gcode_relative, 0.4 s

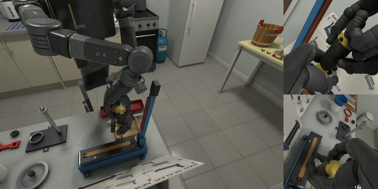R 542 -70 249, 9 7 -99, -39 -92 -10, 31, tips 15 23 124, 24 69 125, 7 68 125, -10 40 66, -21 39 59. L 558 -101 190, 65 -74 -17, -75 -66 0, 8, tips 15 -35 125, 23 -59 126, 6 -58 125, -10 -40 66, -21 -39 59. Base. Camera 877 -176 659, -63 38 -68, 52 85 -1

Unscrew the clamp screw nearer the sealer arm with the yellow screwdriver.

T1 G91 G1 X0.6 Y-10.5 Z-1.3 A3.4 B1.9 C47.4 S13.9
T1 M100 (thumb) 0.3 9.4 -2.6
T1 M100 (index) -0.9 -2.3 -0.8
T1 M100 (middle) -0.2 -2.4 -1.6
T1 M100 (ring) 0.0 0.0 -2.5
T1 M100 (little) 0.8 0.0 -3.1
T2 G91 G1 X-0.1 Y-0.2 Z0.0 A0.0 B0.0 C0.0 S8.1
